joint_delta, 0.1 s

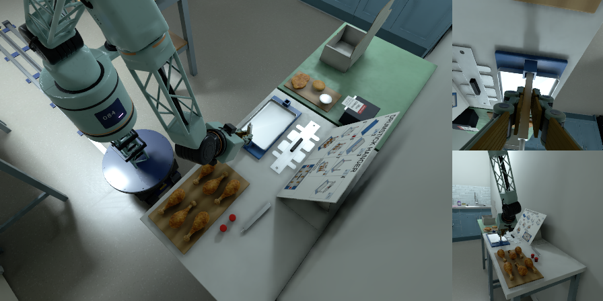R joints -3 46 119 77 46 -158, 693 270 111, -1 71 -71, -100 -1 1, 13. Torso joints 224. Base. Camera 982 -157 956, -32 35 -88, 74 67 -1

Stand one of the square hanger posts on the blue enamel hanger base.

R500504500505498494487 B500500500
